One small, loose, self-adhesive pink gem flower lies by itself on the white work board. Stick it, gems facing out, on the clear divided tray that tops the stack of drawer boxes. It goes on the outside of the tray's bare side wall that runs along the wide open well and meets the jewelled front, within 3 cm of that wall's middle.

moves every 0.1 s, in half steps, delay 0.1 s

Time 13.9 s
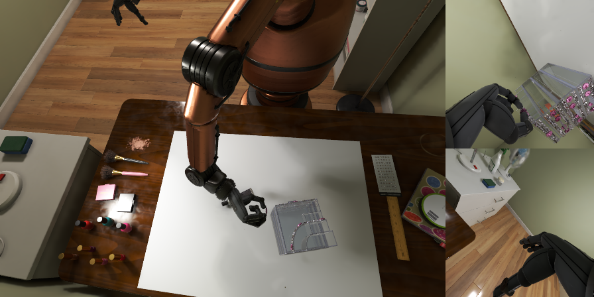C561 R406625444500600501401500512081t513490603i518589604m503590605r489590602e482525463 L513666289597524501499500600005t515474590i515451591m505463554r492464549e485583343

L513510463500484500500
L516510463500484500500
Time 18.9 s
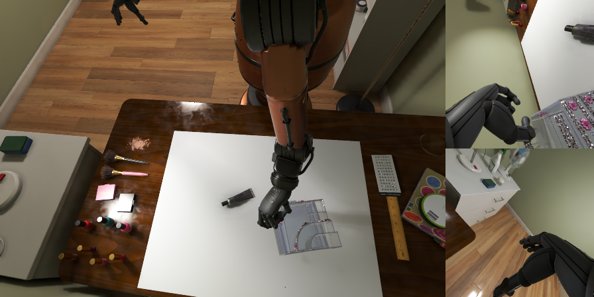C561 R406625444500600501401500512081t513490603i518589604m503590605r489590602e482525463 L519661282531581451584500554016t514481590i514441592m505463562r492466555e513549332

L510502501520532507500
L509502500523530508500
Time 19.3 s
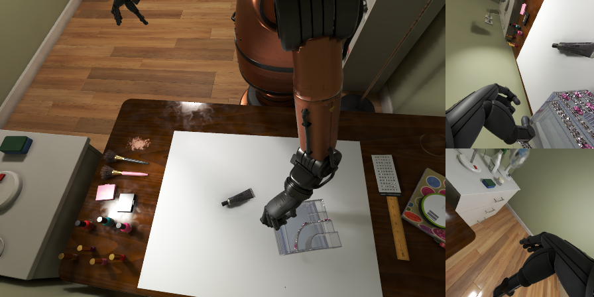C561 R406625444500600501401500512081t513490603i518589604m503590605r489590602e482525463 L521661281516590459594498533016t514480590i514441592m505463562r492466555e523547331

L509504500524528509500
L509504500524526509500
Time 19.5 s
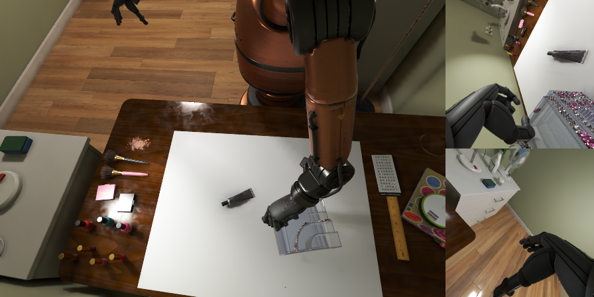C561 R406625444500600501401500512081t513490603i518589604m503590605r489590602e482525463 L522662281509594466597498523016t514480590i514441592m505463562r492466555e527549330

L505504501516516504500
hold
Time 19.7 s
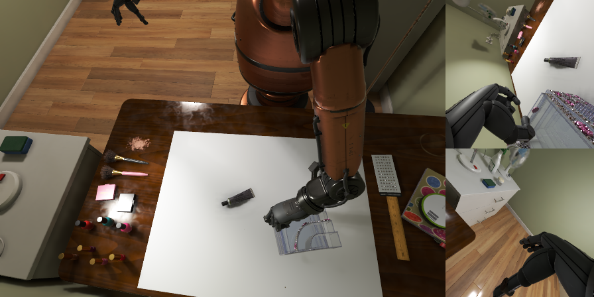C561 R406625444500600501401500512081t513490603i518589604m503590605r489590602e482525463 L523663281504596473599500514016t514480590i514441592m505463562r492466555e529551329

hold
hold
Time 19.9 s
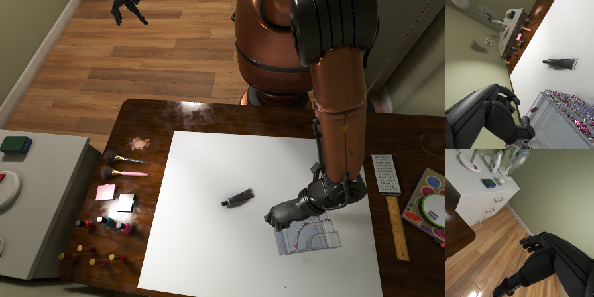C561 R406625444500600501401500512081t513490603i518589604m503590605r489590602e482525463 L523663282504597474599499513016t514480590i514441592m505463562r492466555e529552329

hold
hold
L499512498
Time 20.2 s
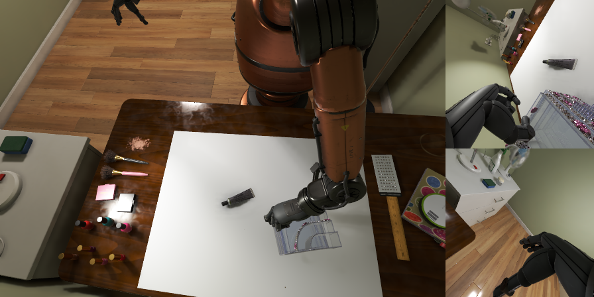C561 R406625444500600501401500512081t513490603i518589604m503590605r489590602e482525463 L523663282504597474599499513016t514480590i514441592m505463562r492466555e529552329

L497524499
L497528499
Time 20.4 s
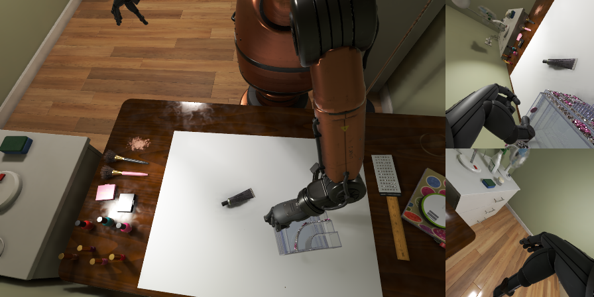C561 R406625444500600501401500512081t513490603i518589604m503590605r489590602e482525463 L523664281504597474599499513016t514480590i514441592m505463562r492466555e529553329

L499528498
L500524500
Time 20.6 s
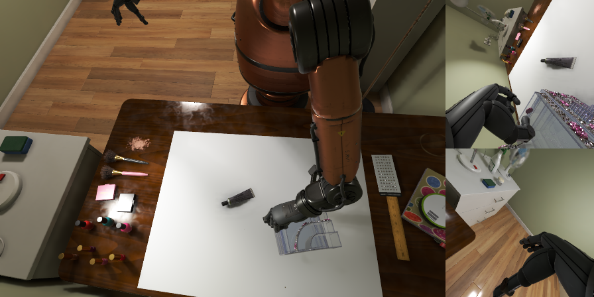C561 R406625444500600501401500512081t513490603i518589604m503590605r489590602e482525463 L522667281504597474599499513016t514480590i514441592m505463562r492466555e529556329

L500518500
L501512502
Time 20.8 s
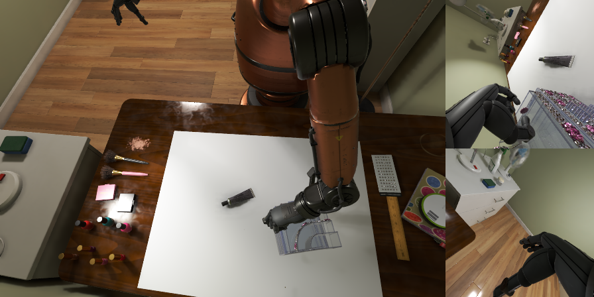C561 R406625444500600501401500512081t513490603i518589604m503590605r489590602e482525463 L522670281504597474599499513016t514480590i514441592m505463562r492466555e530559328

L501508502
L500508500
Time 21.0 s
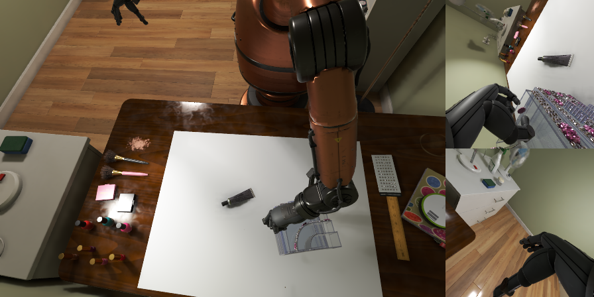C561 R406625445500600501401500512081t513490603i518589604m503590605r489590602e482525463 L522671281504597474599499513015t513480590i514441592m505463562r492466555e530560328

hold
hold
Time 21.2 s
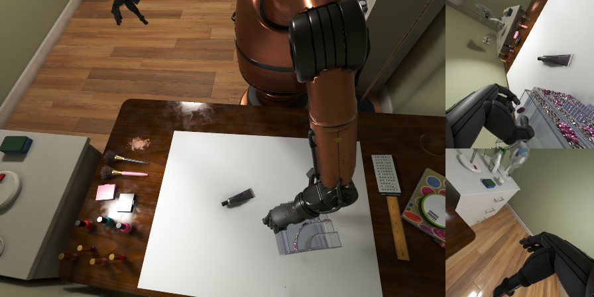C561 R406625445500600500401500512081t513490603i518589604m503590605r489590602e482525463 L522671281504597474599499513015t513479589i514441592m505463562r492466555e530560328

L500500500t502501502
L500496500t502497502i501505500
L500496500t501496501
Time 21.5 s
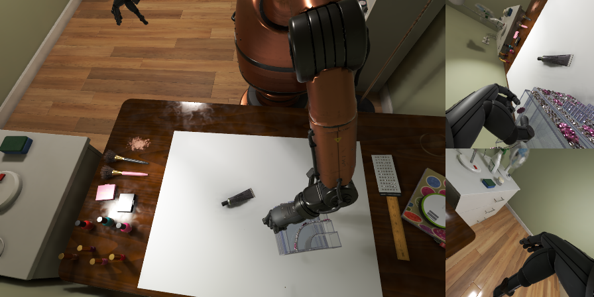C561 R406625445500600501401500512081t513490603i518589604m503590605r489590602e482525463 L522671281504597474599499513015t513479589i514441592m505463562r492466555e530560328

Li500505500
Lt500497500i500505500
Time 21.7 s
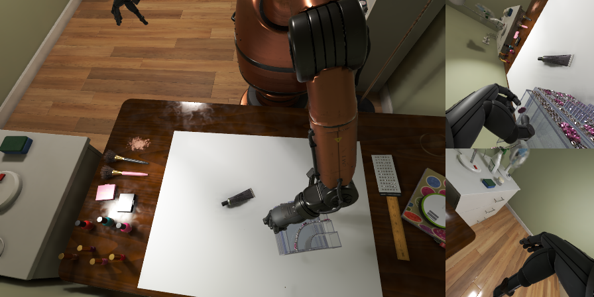C561 R406625444500600501401500512081t513490603i518589604m503590605r489590602e482525463 L522671281504597474599499513011t514478590i515444592m505463562r492466555e529559328

Li500505500
Lt500498500i500505500
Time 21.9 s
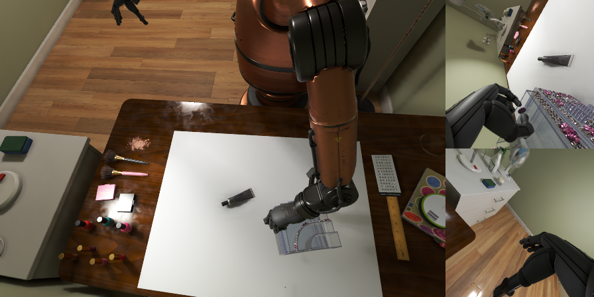C561 R406625444500600501401500512081t513490603i518589604m503590605r489590602e482525463 L522671281504597474599499513008t514476590i515446592m505463562r492466555e529560328

Lt500498500i501505500
Lt500497500i501505500
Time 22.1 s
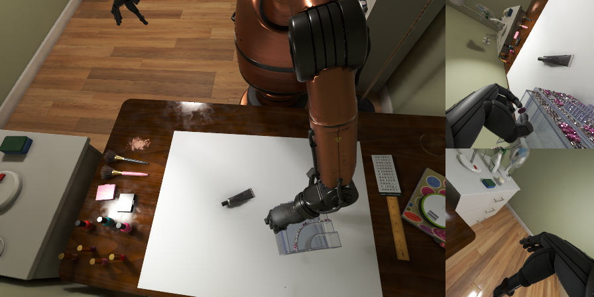C561 R406625444500600501401500512081t513490603i518589604m503590605r489590602e482525463 L522671281504597474599499513006t514475590i515449592m505463562r492466555e530559328

Lt500497500i501505500
Lt500502500i500505499
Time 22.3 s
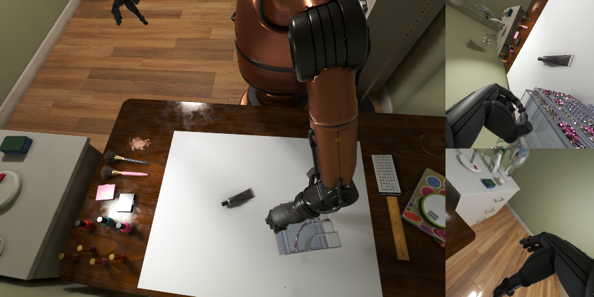C561 R406625444500600501401500512081t513490603i518589604m503590605r489590602e482525463 L522671281504597474599499513003t514473590i516452592m505463562r492466555e530559328

Lt500500499i500501498
Lt501497498i501503497m500500498r500500498
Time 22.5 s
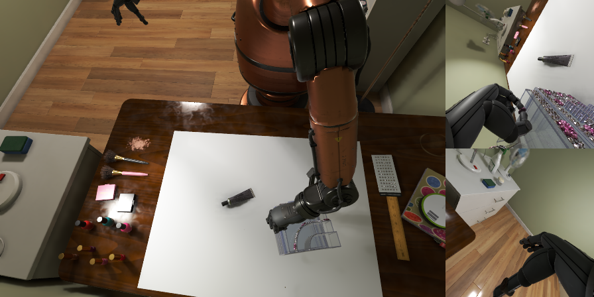C561 R406625444500600501401500512081t513490603i518589604m503590605r489590602e482525463 L522671281504597474599499513001t514472590i516455592m505463562r492466555e530559328

Lt501491497i501507496m500500497
Lt501490496i501508496r500500497
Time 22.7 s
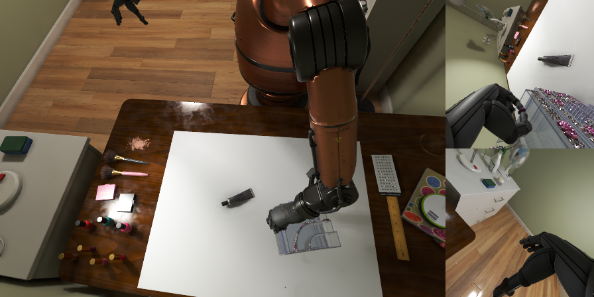C561 R406625444500600501401500512081t513490603i518589604m503590605r489590602e482525463 L522671281504597474599499513001t514473590i516456590m505463562r492466555e530560328

Lm500500497
Lt501490496i501508496r500500498
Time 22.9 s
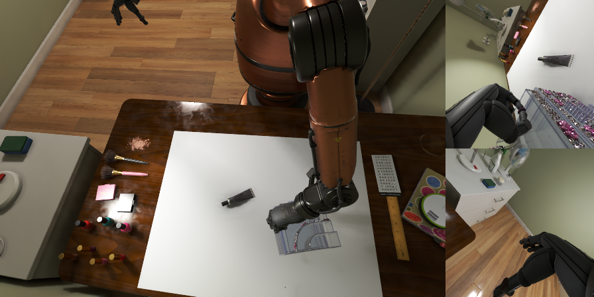C561 R406625444500600501401500512081t513490603i518589604m503590605r489590602e482525463 L522671281504597474599499513000t515471590i516457590m505463560r492466553e530560328

Lm500500497r500500498
Lr500500498
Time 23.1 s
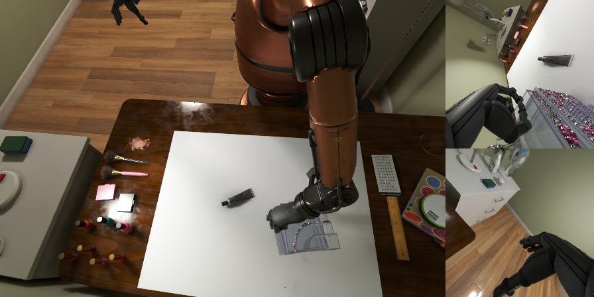C561 R406625444500600501401500512081t513490603i518589604m503590605r489590602e482525463 L522671281504597474599499513000t515471590i519458591m505462559r492466552e530559328

Lm500500498r500500498
hold
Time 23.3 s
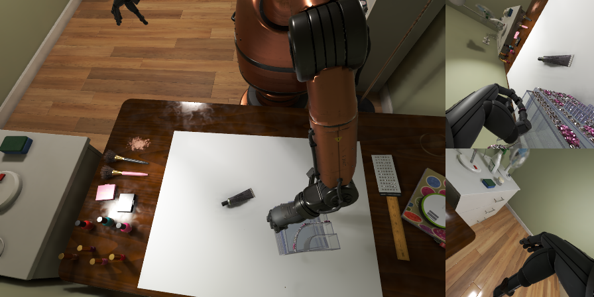C561 R406625444500600501401500512081t513490603i518589604m503590605r489590602e482525463 L522671281504597474599499513000t514471590i518458591m505462557r492466551e530559328

Lt502490495m500500498r500499498
hold
hold
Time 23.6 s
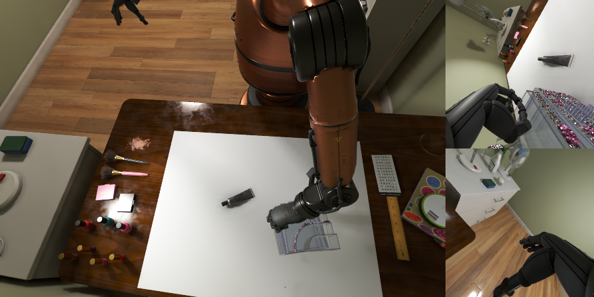C561 R406625444500600501401500512081t513490603i518589604m503590605r489590602e482525463 L522671281504597474599499513000t514471590i518458591m505462556r492466549e530559328

L496500500i500508495m500500498r500499498
L490500499
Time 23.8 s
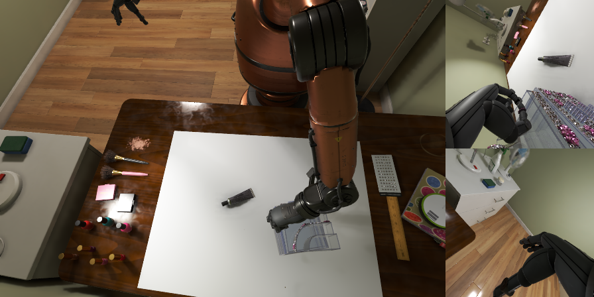C561 R406625444500600501401500512081t513490603i518589604m503590605r489590602e482525463 L522671281504597474599499513000t514471590i518458591m505462555r492465548e530559328

L486500499501498502500e500498500
L484500500e498496501
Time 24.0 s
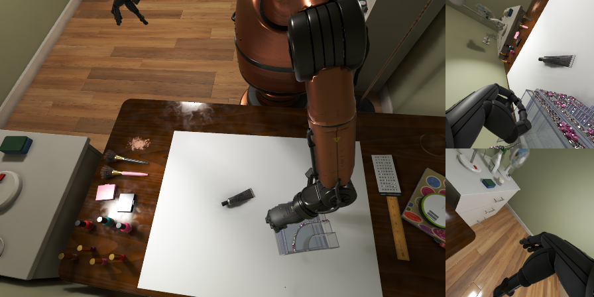C561 R406625444500600501401500512081t513490603i518589604m503590605r489590602e482525463 L521671281504597474599500513000t514471590i517458591m505462554r492464547e529559328

L486500499500498500500e494496501
L487500501e494496501
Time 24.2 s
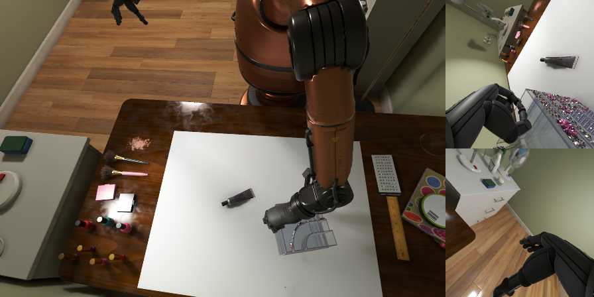C561 R406625444500600501401500512081t513490603i518589604m503590605r489590602e482524463 L519671281504597475599500514000t515471590i517457591m505462553r492464547e529559328

L491500500
hold
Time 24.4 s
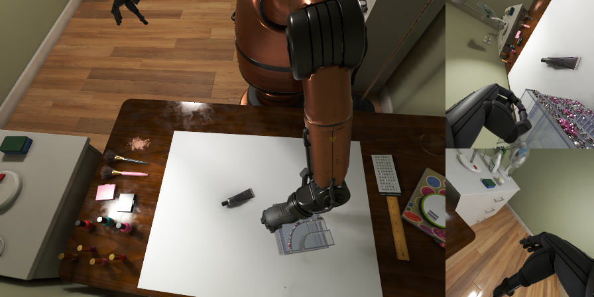C561 R406625444500600501401500512081t513490603i518589604m503590605r489590602e482524463 L518671281504597475599500515000t515471590i517457591m505462553r492464547e528559328

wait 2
Lt501495498i500504497
Lt499500500i500501500
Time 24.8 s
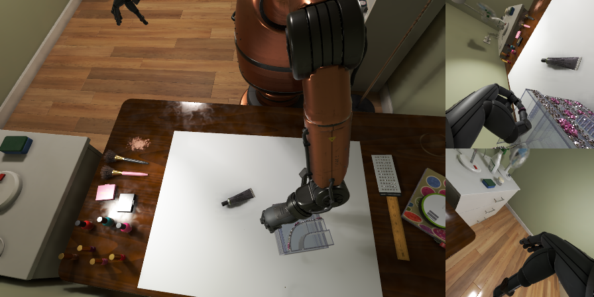C561 R406625444500600501401500512081t513490603i518589604m503590605r489590602e482525463 L518671281504597475599500515000t515471590i517457591m505462553r492464547e528559328

Lt500502500i500498500
Lt500504500i500496500
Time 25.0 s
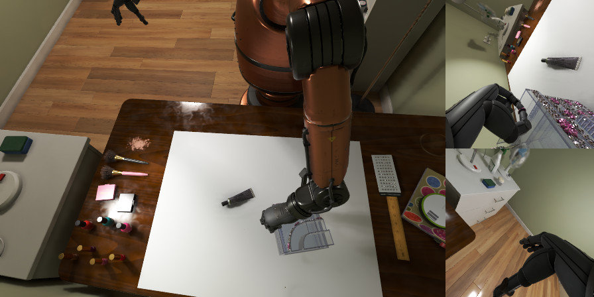C561 R406625444500600501401500512081t513490603i518589604m503590605r489590602e482525463 L518671281504597475599500515000t514472590i516457591m505462553r492464547e528559328

Lt500509500i499486500m500501502r500501502
Lt500509500m500501505r500501504
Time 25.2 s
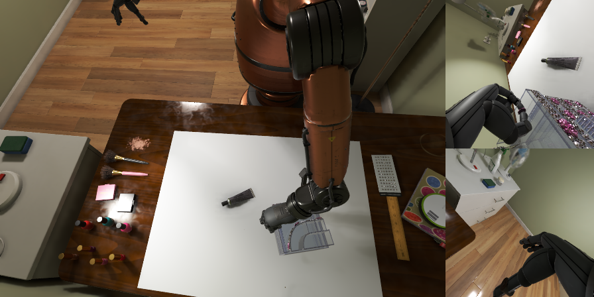C561 R406625444500600501401500512081t513490603i518589604m503590605r489590602e482525463 L518671281504597475599500515002t514473590i516456591m505462553r492464547e528559328

Lt500506501i499492500m500502506r500501504
Lt500501500i499498500m500501506r500501505
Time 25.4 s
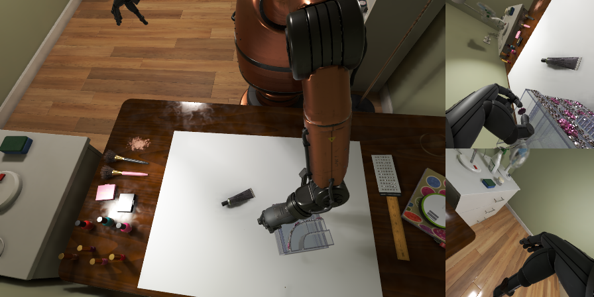C561 R406625444500600501401500512081t513490603i518589604m503590605r489590602e482525463 L518671281504597475599500515012t514479590i516446592m505463555r492465549e528559328

L501488502t500496500m500500506r500501505
L501470502
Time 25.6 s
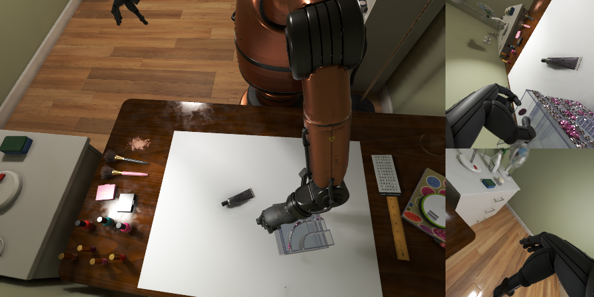C561 R406625445500600501401500512081t513490603i518589604m503590605r489590602e482524463 L517671281504597475599500515015t514481591i515444592m505464559r492466551e528559328

L492450507t499508500i498486500
L479434519t499517507i498478510
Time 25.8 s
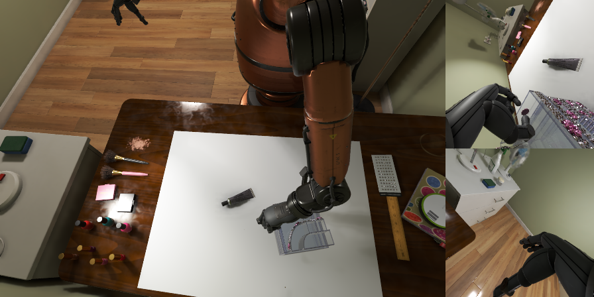C561 R406625444500600501401500512081t513490603i518589604m503590605r489590602e482525463 L518668281504597475599500515012t514479591i515444592m505464562r492467554e528556329

L465432536t499522512i498471512
L451442551t501523511i500481510m500500499
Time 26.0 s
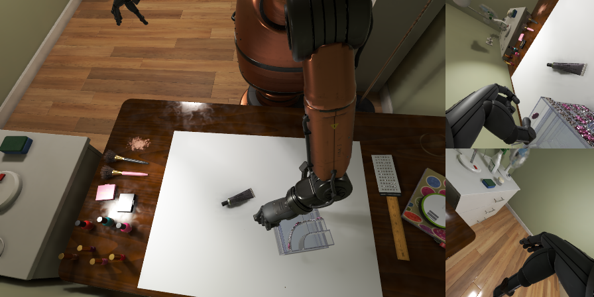C561 R406625444500600501401500512081t513490603i518589604m503590605r489590602e482524463 L515661283504597475599500515025t514486592i513433595m505463563r492467555e526549330

L441456559500500500500t501517506
L440466560t499510501i501497500
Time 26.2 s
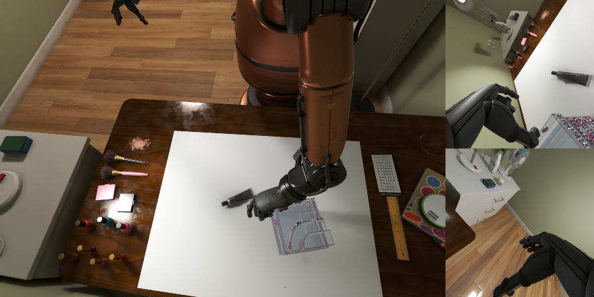C561 R406625444500600501401500512081t513490603i518589604m503590605r489590602e482525463 L510654289504597474599500515049t514501602i512414604m505463563r492467555e524540333

L446472554
L454478545
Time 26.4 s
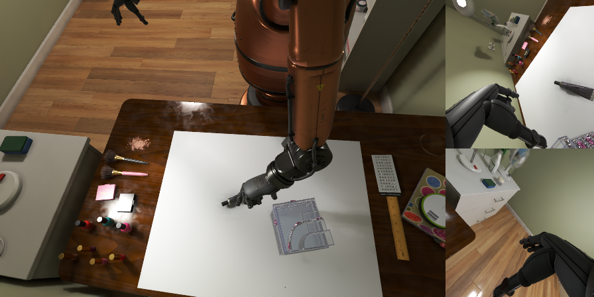C561 R406625444500600501401500512081t513490603i518589604m503590605r489590602e482525463 L504650295504597474599500515059t514510604i513412604m505463562r492467555e521534336

L471486530
L487494514
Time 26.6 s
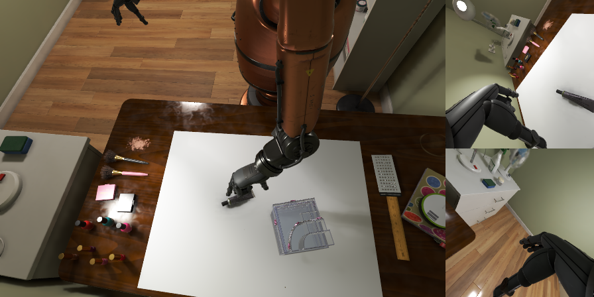C561 R406625444500600501401500512081t513490603i518589604m503590605r489590602e482525463 L498648300504597474599500515060t513510603i513411604m505463562r492467555e519530338

hold
hold
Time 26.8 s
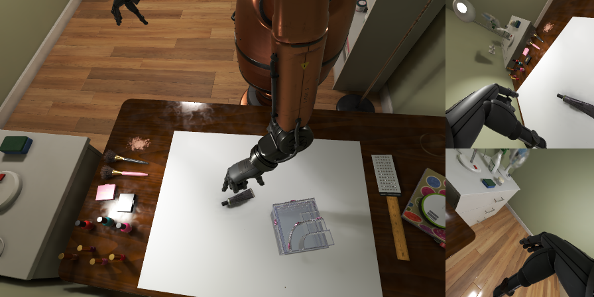C561 R406625445500600501401500512081t513490603i518589604m503590605r489590602e482525463 L497647302504597474599500515060t513510603i513411604m505463562r492467555e518529339

hold
hold
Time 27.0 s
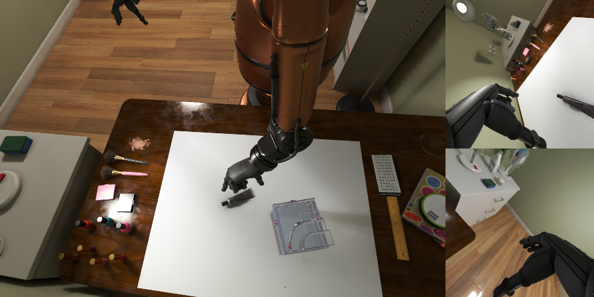C561 R406625444500600501401500512081t513490603i518589604m503590605r489590602e482525463 L497647302504597474599500515060t513510603i513411604m505463562r492467555e518529339

hold
hold
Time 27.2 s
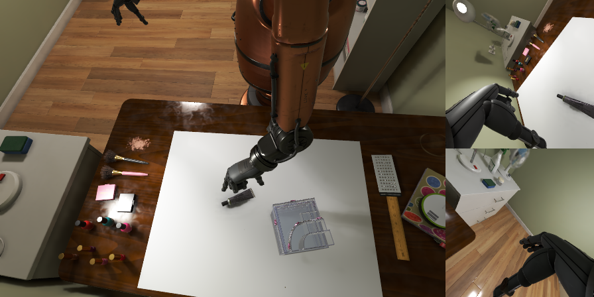C561 R406625444500600501401500512081t513490603i518589604m503590605r489590602e482525463 L497647302504597474599500515060t513510603i513411604m505463562r492467555e518529339

hold
hold
